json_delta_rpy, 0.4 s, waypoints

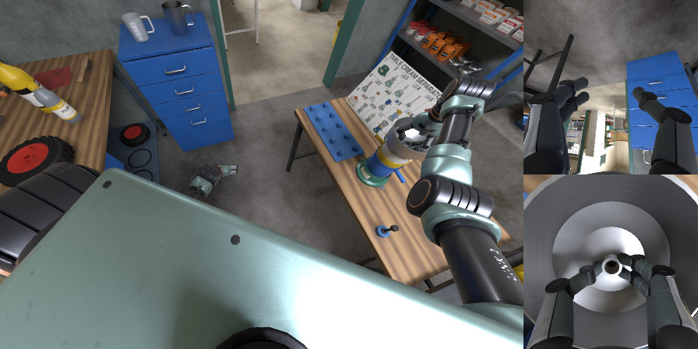R 693 -340 248, 12 -9 -99, -35 -94 5, 18, tips 0 -18 145, 12 17 146, -12 17 146. L 448 346 16, 58 15 -80, -26 97 0, 63, tips 0 41 146, 12 -39 147, -12 -39 147. Base. Camera 113 23 783, 42 17 -89, 37 -93 0

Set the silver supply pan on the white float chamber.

{"right": {"position": {"x": 0.0, "y": 0.2, "z": 0.6}, "grip": 0.28, "thumb": {"thumb_x": 0.0, "thumb_y": -10.6, "thumb_z": 0.3}, "index": {"index_x": 0.0, "index_y": 10.8, "index_z": 0.1}, "middle": {"middle_x": 0.0, "middle_y": 10.7, "middle_z": 0.1}}, "left": {"position": {"x": -0.6, "y": 0.5, "z": 0.0}, "thumb": {"thumb_x": 0.0, "thumb_y": 0.2, "thumb_z": 0.0}, "index": {"index_x": 0.0, "index_y": -0.3, "index_z": 0.0}, "middle": {"middle_x": 0.0, "middle_y": -0.3, "middle_z": 0.0}}, "base": {"forward": 0.5, "left": -0.7, "turn_left": 0.0}}
